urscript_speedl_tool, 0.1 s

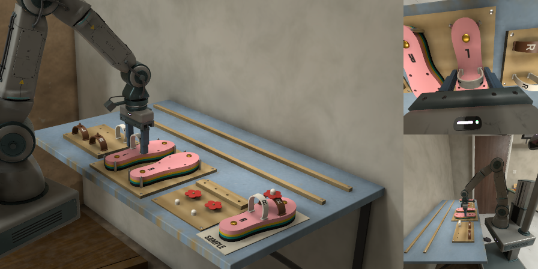R -176 664 1577, 1 100 0, -66 0 76, 63. Base. Camera 719, 1 37 93, 100 -3 0

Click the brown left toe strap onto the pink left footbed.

speedl(in_tool([-0.001, 0.000, -0.040, 0.00, 0.00, 0.00]), a=5)
rq_move(108)
set_base([0.000, 0.000, 0.00])
